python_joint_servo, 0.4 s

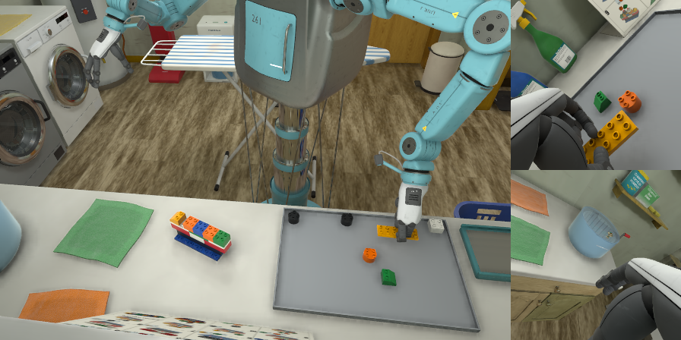R joints 30 45 -18 116 38 -89 30, 476 -308 282, 0 0 -100, 100 0 0, 96, tips 15 -12 123, 21 106 124, 4 106 125. L joints -31 94 -43 107 -24 -39 147, 210 551 55, 0 0 -100, -82 -58 0, 7, tips 18 -30 107, 18 -62 108, 7 -44 64. Torso joints 508. Base. Camera 823 729 794, -48 -56 -68, -73 68 -5
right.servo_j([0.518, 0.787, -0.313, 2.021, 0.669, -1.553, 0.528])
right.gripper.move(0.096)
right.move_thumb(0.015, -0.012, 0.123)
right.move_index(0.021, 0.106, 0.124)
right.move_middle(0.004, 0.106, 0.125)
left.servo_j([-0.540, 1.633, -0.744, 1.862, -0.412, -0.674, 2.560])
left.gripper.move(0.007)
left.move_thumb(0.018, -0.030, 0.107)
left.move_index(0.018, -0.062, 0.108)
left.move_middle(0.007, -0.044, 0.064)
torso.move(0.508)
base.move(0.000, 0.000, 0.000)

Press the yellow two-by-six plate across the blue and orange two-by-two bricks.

left.servo_j([-0.375, 1.455, -0.592, 1.978, -0.036, -0.786, 1.949])
left.gripper.move(0.000)
left.move_thumb(0.019, -0.040, 0.102)
left.move_index(0.020, -0.050, 0.102)
left.move_middle(0.007, -0.045, 0.063)
